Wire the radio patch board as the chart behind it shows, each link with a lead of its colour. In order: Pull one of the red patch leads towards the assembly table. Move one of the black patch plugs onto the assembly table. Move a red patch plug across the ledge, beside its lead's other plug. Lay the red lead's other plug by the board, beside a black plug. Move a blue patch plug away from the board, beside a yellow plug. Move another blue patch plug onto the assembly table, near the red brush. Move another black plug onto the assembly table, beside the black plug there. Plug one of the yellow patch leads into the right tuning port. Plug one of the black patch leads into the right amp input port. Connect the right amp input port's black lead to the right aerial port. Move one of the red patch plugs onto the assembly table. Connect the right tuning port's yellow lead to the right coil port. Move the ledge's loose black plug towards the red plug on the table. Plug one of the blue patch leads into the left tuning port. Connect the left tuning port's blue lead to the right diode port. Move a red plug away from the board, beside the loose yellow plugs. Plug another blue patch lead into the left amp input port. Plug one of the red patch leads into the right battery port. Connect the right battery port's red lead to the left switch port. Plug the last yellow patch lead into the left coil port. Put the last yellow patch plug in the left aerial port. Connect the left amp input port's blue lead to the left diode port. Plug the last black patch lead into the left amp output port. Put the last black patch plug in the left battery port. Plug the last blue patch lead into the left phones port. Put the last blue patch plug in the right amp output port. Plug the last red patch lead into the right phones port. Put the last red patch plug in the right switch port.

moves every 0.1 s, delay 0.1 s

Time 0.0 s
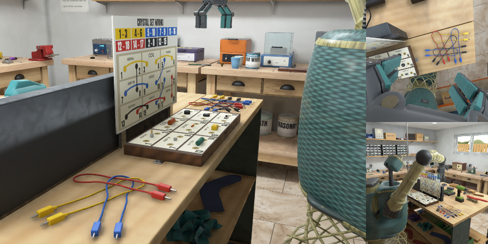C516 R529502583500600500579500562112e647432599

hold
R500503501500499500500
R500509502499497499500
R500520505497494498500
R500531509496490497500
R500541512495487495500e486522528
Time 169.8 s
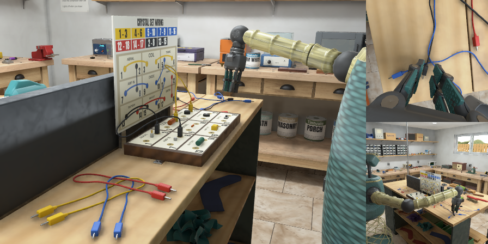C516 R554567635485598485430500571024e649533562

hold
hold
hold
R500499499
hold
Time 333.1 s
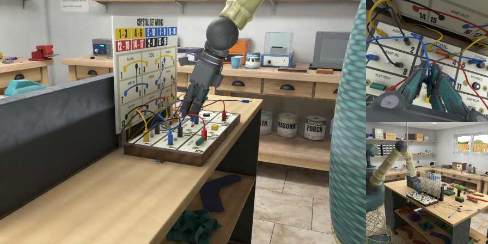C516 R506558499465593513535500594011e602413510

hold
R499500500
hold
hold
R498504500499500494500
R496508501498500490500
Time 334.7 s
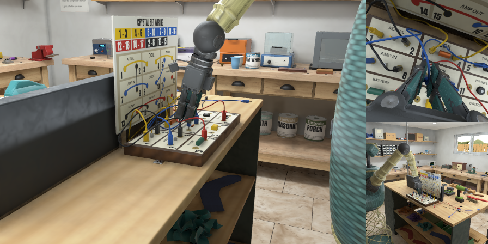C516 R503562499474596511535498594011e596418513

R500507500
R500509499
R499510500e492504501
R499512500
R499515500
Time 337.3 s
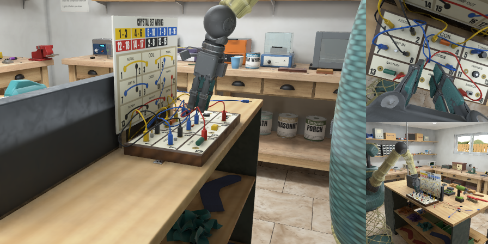C516 R514549495481598507535500594024e616416517

R506472498498499495500e519500503
R502483499499500497500e510500502
R500493499e503500501
Re500501500
hold
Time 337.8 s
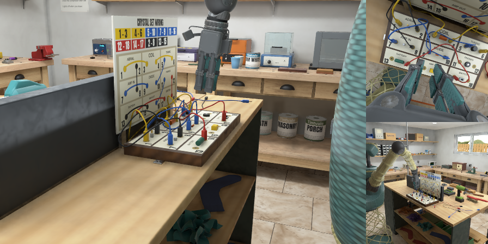C516 R517538494487599505535500594024e621416518

hold
R500495503500498500500
R501490508500495500500
R502485517500492500500
R502484526500488500500
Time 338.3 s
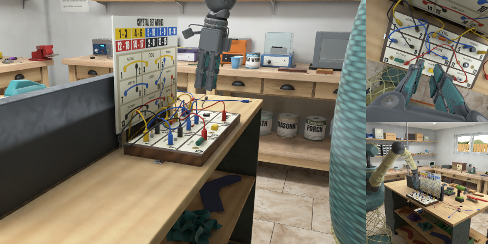C516 R517536496487599505532500595024e624417519

R502486536500485501500
R503490544500482501500e529530529
R505495550500481501500e527534530
R505500552500481501500e523534527
R504502552501482500500e519532523
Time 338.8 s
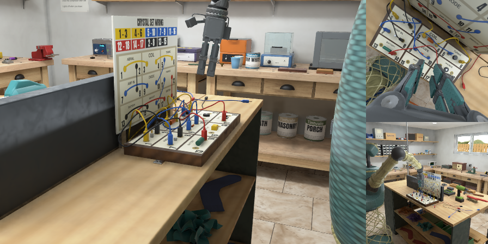C516 R518530516485599500503501600024e638430532

R504501552501482500500
R504501552501481501500
R505502553501481501500
R504502553500481501500e507526515
R504502553500481501500e503526515
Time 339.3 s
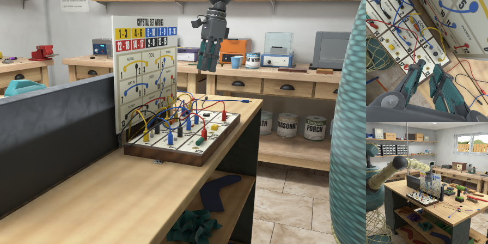C516 R521531545484599494469500595024e646446543

R504503552501481500500e500523513
R504504552501481500500
R504507551500482501500
R504512550500482501500
R504516549501481501500
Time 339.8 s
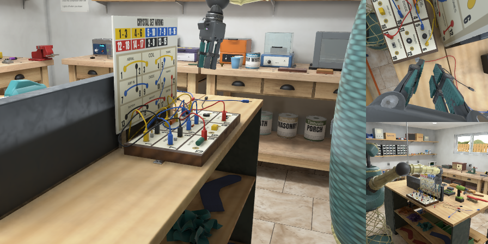C516 R523534576486598487436501577024e645460551

R503519549501481501500
R503520548501481500500e481521510
R504520547500481500500
R504521548500481500500
R504521549501481501500
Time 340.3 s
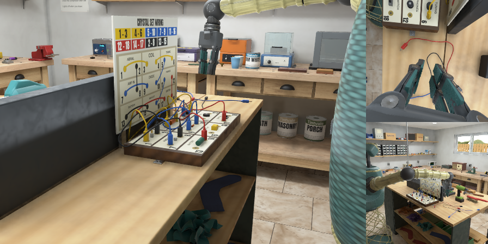C516 R525543600490598483415501552024e636469555

R503521548501481501500
R503520546500481500500
R503523543500481500500
R502526539501482500500
R501526529501484500500
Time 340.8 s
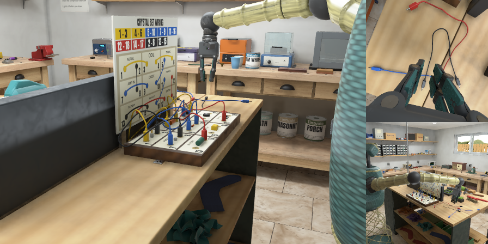C516 R527555626496598479402500519024e618481558

R500524520501486500500
R500518512501490500500
R500512506501494500500
R500505502501497500500e498507501
hold
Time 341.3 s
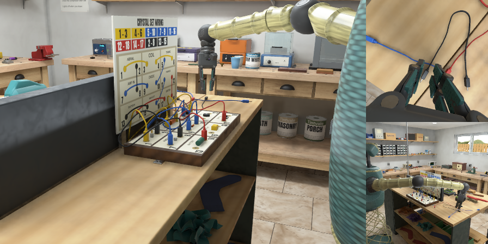C516 R528567637501598479400500497024e605492559

hold
R499499499
hold
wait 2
R499498499
hold
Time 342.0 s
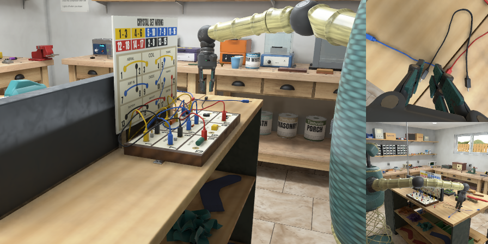C516 R528567637501598479400500497024e605493559

hold
hold
R500501499500503500500
R500504499499507500500
R499509499498512500500
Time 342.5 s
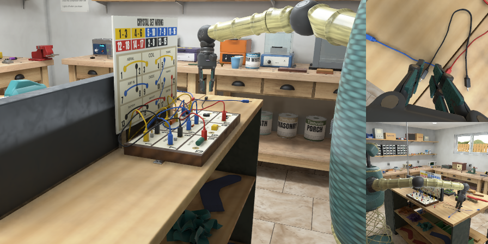C516 R527567637500598479400500498024e605492559

R498513498497516500500
R498515497498513500500
R499515497499508501500
R499511497499504501500
R500507497
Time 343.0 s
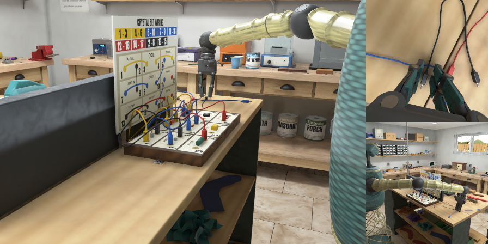C516 R527574636495597476402500519024e606496559

hold
hold
R500502499500500500490
R500502499500500500490
R500502499500500500490
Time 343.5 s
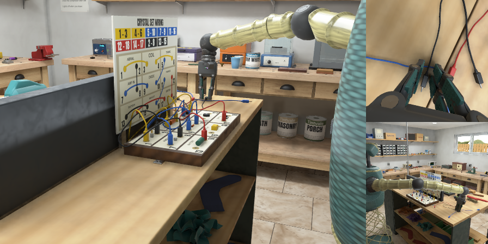C516 R527575636495597476402500521017e607496560

R499502499499500500495
hold
hold
hold
R500502499500499500497
hold
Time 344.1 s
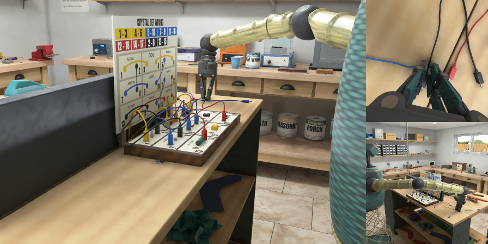C516 R527575636495597476402500521011e607496560

hold
R499496498502501499500
R498489494506503498500
R497478483509508498500
R496471471511514497500e535461497
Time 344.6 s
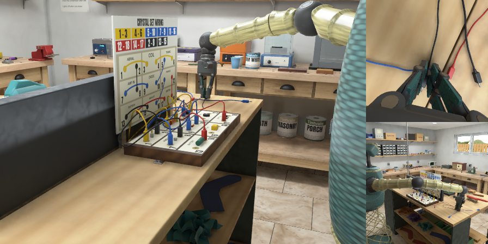C516 R526573634496598482403500524011e609493559

R495472462510520497500e534462495
R493478458507522497500e526466493
R493487457503524497500e518474493
R493495456501525498500e512478493
R493499456501525499500e509481494
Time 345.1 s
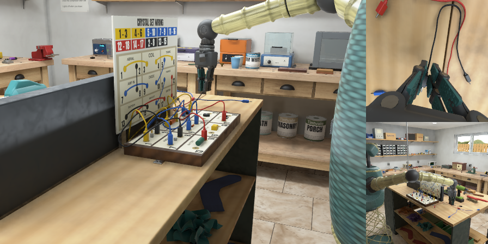C516 R524562613497600497419500559011e625474557

R493498456500524499500
R493499456500524499500
R493500458500525499500
R494503460500525499500
R494508465500525499500e494488494
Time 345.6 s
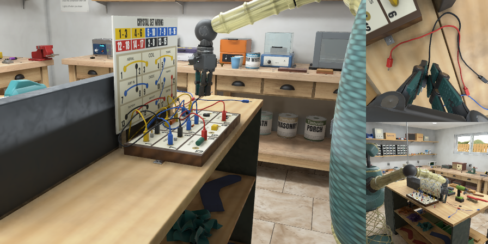C516 R520562590498600500454499589011e628463553

R496517473499524499500
R497524481499523499500
R498524488499518499500
R498521492500512499500
R499516496500506500500
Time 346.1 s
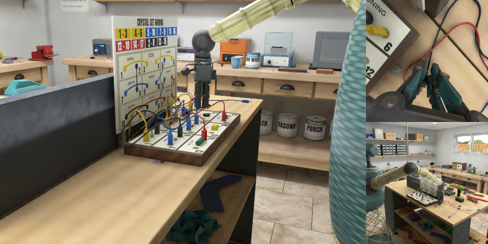C516 R519573579500600500491500600011e622459551

R500512498500502500500
R501506500
R501504500
R501502500e503504502
R501500500
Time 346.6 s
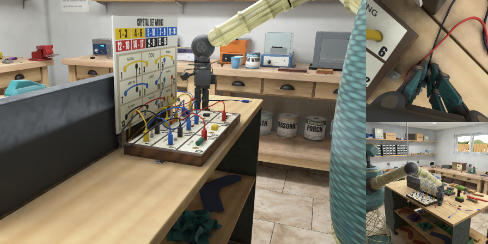C516 R519576578500600500495500600011e620460551

R501499500
hold
hold
R500495500500500500494
R501489502500501501494
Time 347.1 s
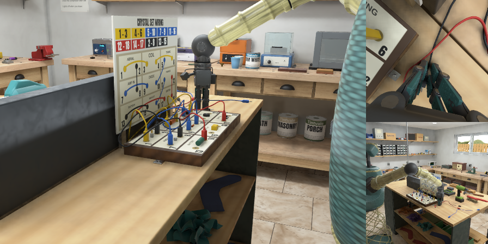C516 R519576579500600500495500600011e621460551

R506483510500504502494
R512479520500509504500
R519480531501514506500e531501502
R524482540501518507500e536504502
R527484545501519508500e536505501
